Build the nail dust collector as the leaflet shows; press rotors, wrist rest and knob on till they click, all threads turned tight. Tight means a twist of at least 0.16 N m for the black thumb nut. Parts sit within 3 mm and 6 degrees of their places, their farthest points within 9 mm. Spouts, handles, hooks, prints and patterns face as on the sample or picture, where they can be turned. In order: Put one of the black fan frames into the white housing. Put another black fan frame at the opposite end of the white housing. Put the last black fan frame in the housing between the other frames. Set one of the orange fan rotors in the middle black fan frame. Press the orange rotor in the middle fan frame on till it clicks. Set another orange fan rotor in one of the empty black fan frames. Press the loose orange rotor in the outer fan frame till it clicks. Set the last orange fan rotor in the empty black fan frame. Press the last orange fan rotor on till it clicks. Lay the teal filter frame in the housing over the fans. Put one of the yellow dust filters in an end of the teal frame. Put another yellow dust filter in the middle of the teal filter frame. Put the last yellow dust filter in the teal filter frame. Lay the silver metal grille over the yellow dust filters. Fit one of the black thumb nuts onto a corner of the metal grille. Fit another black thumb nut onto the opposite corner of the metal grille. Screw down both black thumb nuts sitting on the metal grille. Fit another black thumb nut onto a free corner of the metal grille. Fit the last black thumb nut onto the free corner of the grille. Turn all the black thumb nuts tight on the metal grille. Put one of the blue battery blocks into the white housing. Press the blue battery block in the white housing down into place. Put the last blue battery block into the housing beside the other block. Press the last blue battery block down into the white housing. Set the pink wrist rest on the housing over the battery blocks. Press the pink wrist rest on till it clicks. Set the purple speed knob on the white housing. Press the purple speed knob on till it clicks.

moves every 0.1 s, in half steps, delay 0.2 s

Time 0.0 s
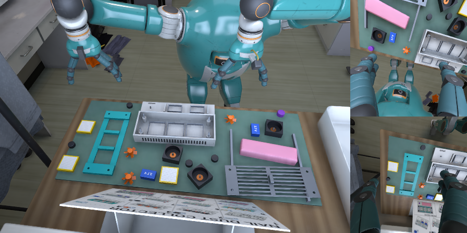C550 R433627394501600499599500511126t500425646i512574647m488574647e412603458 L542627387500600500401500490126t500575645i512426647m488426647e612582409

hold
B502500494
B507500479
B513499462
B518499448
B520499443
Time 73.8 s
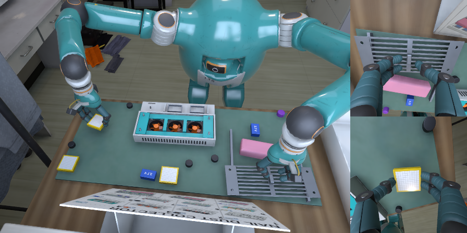C550 R428666386500600499416500554049t500465645i512531646m488532646e407607458 L564666331500600500400500506026t500522645i512479647m488479647e623606378

R588478493500566500500e508498455
R587476494500566500500e511500450
R588478495500566500500
R588478493500566500500
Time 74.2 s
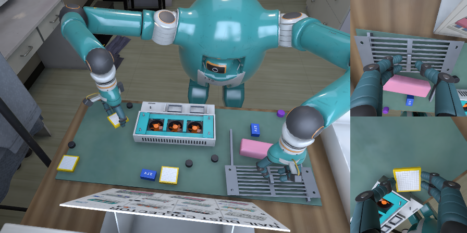C550 R448661385500600499451501587049t500465645i512531646m488532646e409608448 L564666331500600500400500506026t500522645i512479647m488479647e623606378

R588480493499566499500
R587488494499562499500
R574504495500548500500
R558520496500532500500
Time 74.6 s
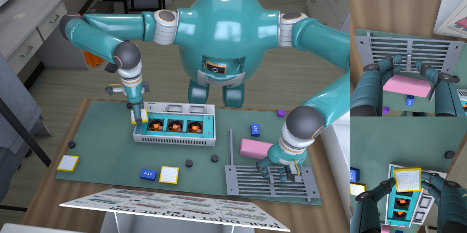C550 R468657383500600499498501600049t500465645i512531646m488532646e413608434 L564666331500600500400500506026t500522645i512479647m488479647e623606378

R533528497500518497500
R511526501
R503516500
R500506500
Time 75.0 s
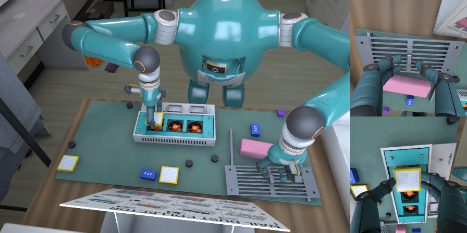C550 R476662383500600499514501599049t500465645i512531646m488532646e416611427 L564666331500600500400500506026t500522645i512479647m488479647e623606378

hold
hold
R499504499
R499510499
R500514500
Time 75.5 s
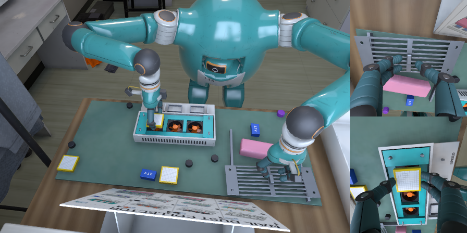C550 R476663383500600499513501599049t500465645i512531646m488532646e416611427 L564666331500600500400500506026t500522645i512479647m488479647e623606378

R500516500
R500516500
R500514500
R500508500
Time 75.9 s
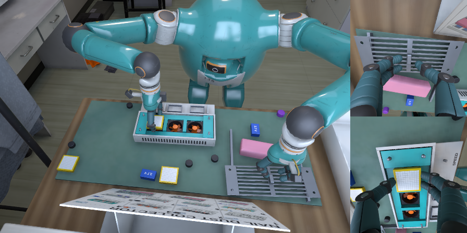C550 R476666382500600499513501599049t500465645i512531646m488532646e416612427 L564666331500600500400500506026t500522645i512479647m488479647e623606378

hold
hold
Rt500510498i500492499m500492499
R500502500t500501500i500500501m500500501
Rt500499500i500502500m500502500
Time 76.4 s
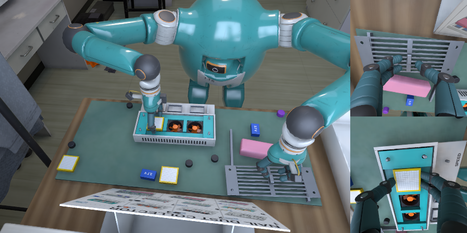C550 R476667382501600499513501599051t500464645i512531646m488532646e416613427 L564666331500600500400500506026t500522645i512479647m488479647e623606378

R500500500t500498500i500503500m500503500
Rt500497500i500504500m500504500
R499498501t500496500i500507500m500507500
R499494501i500507500m500507500
R500488500t500499500i500505500m500505500
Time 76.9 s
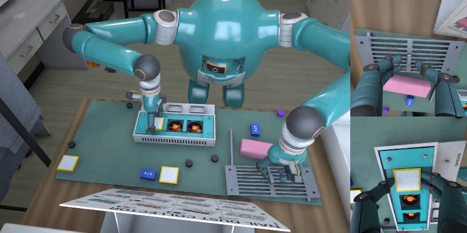C550 R476667383500600499513501599058t500460645i512536646m488536646e416612427 L564666331500600500400500506026t500522645i512479647m488479647e623606378

R500482500i500502500m500501500
R500478500
R500484500
hold
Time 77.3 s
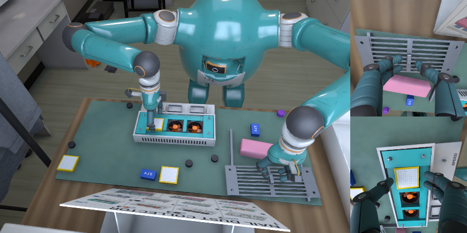C550 R476664383500600499513501599064t500459645i512540646m488540646e416611427 L564666331500600500400500506026t500522645i512479647m488479647e623606378

hold
hold
R500500497t500508500i500492500m500492500
Rt500512500i500488500m500488500
R502502496500498500500t500512500i500488500m500488500
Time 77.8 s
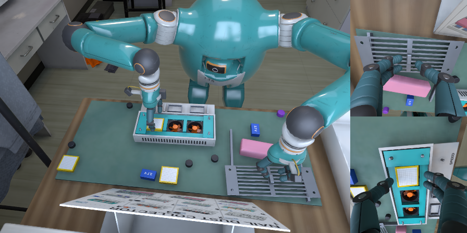C550 R476663382500600499513501599061t500461645i512539647m488538646e416611427 L564666331500600500400500506026t500522645i512479647m488479647e623606378

R500502494t500512500i500488500m500488500e503494497
R500502494500498500500t500503500i500498500m500498500
R500502494500496500500t500508498i500493499m500494499
Rt500501500i500499500m500499500
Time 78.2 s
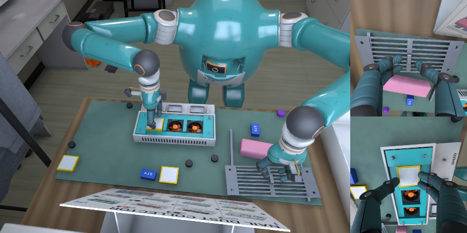C550 R476663381500600499512501599034t500474645i512525647m488525647e417610426 L564666331500600500400500506026t500522645i512479647m488479647e623606378

Rt500507498i500494499m500494499
Rt500501501i500498500m500498500
R500500500t500504499i500497499m500497499
Rt500510497i500492498m500492498
